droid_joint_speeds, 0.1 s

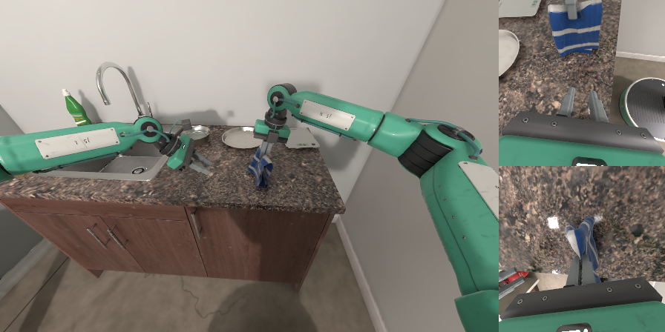R joints 96 28 -86 82 -79 88 -123, 668 -94 1024, 1 21 -98, -4 -98 -21, 3. L joints 104 45 -105 99 -55 47 -57, 632 105 1008, 12 -67 -73, -98 5 -20, 26. Torso joints 576. Camera 143 -6 1381, 79 -6 -61, -7 -100 0

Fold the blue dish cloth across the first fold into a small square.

[-0.07, 0.02, 0.01, -0.23, -0.01, -0.03, -0.26, 1.00, 0.00, 0.00, 0.00, 0.00, 0.00, 0.00, 0.00, 0.76, 0.000]
